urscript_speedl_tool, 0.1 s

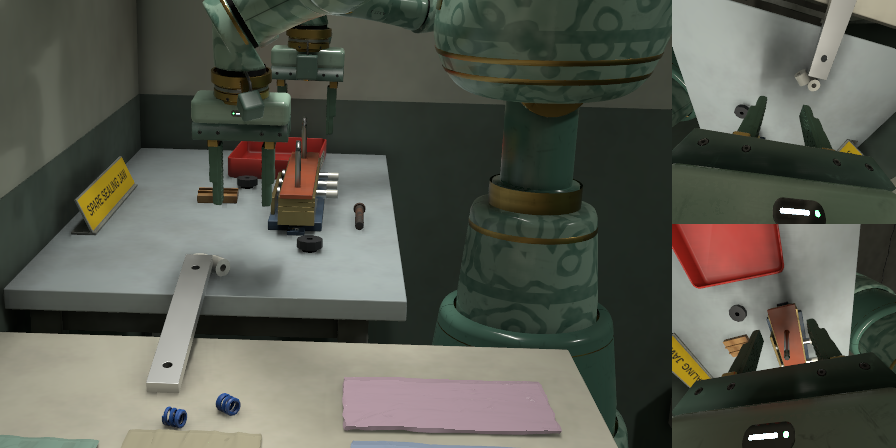R -39 295 1611, -1 100 0, 100 1 -2, 62. L -104 306 1207, 0 99 11, -100 0 2, 47. Base. Camera 1202, 1 27 96, 100 -3 0

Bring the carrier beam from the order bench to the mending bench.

speedl(in_tool([0.008, 0.000, -0.063, 0.00, 0.00, 0.00]), a=5) # right
rq_move(112) # right
speedl(in_tool([0.215, 0.070, -0.025, 0.00, -0.12, 0.01]), a=5) # left
rq_move(146) # left
set_base([0.000, 0.000, 0.00])
